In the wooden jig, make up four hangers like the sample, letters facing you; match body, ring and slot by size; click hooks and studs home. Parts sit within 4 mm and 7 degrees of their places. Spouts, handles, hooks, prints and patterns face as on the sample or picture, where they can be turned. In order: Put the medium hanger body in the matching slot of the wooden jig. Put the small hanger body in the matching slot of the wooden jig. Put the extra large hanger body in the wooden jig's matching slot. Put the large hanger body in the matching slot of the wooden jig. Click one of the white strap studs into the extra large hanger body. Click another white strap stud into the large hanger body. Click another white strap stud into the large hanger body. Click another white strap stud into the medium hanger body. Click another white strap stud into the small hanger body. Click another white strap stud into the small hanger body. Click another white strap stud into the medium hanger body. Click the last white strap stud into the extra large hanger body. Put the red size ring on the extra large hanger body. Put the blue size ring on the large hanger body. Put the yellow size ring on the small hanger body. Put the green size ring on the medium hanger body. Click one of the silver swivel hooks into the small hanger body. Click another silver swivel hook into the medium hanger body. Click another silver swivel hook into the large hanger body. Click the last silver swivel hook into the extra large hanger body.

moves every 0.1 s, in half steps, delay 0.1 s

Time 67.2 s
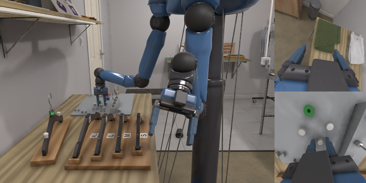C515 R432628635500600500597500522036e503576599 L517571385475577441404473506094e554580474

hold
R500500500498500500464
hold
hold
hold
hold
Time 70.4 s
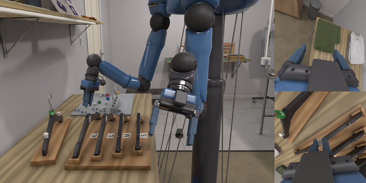C515 R430593528480597488544520588018e502575569 L517571385475577441404473506094e554580474

R501490391502474499500
R501492391503474497500
R501494391503474495500
R501500391505476495500
R502506394508476494500
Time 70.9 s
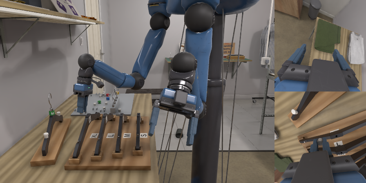C515 R430591497486598487522516596018e493566553 L517571385475577441404473506094e554580474

R503516400512476491500
R503524410515478487500
R503536435513484487500
R502548457509488490500
R501546480505494495500
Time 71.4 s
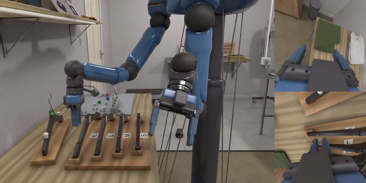C515 R431596472498600497502503600018e484548533 L517571385475577441404473506094e555580474

R499536496
R499522504
hold
hold
hold
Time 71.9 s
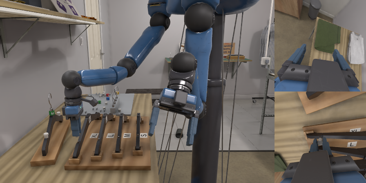C515 R431604469500600500500500600018e483544530 L517571385475577441404473506094e554580474

R504510499
R507522497
R507522497
R502516499
R500514500
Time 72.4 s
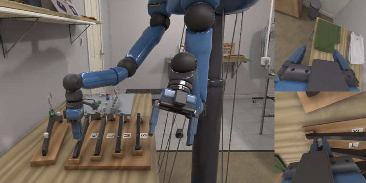C515 R432608468500600500500500600018e483545530 L517571385475577441404473506094e554580474

R500512502
R500508500
hold
hold
hold
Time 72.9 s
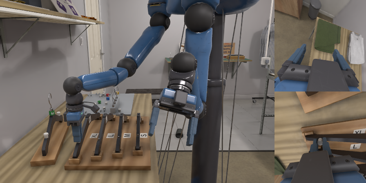C515 R432611468500600500500500600018e483544530 L517571385475577441404473506094e554580474

hold
hold
R502498500
hold
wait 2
R500506500
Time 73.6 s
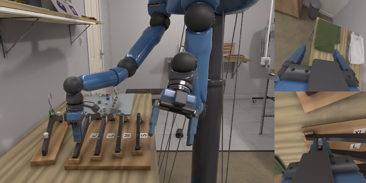C515 R433610468500600500500500600018e483545530 L517571385475577441404473506094e554580474

R500514500
R500516500
R502522500
hold
hold
